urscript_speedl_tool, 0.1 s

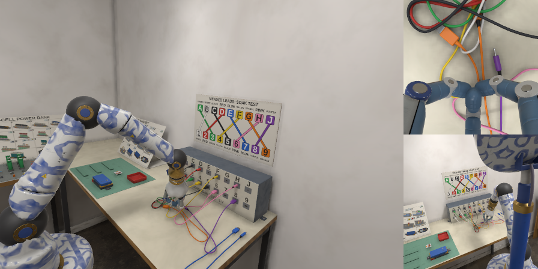R -76 512 795, 0 95 32, 100 1 -3, 1, tips 0 -8 135, 11 8 136, 5 1 126. Base. Camera 561, 1 24 97, 100 -6 0

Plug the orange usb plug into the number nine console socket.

speedl(in_tool([-0.066, 0.021, -0.065, 0.01, 0.00, 0.65]), a=5)
rq_move(255)
set_thumb([0.000, 0.000, 0.000])
set_index([0.000, 0.000, 0.000])
set_middle([0.000, 0.000, 0.000])
set_base([0.000, 0.000, 0.00])
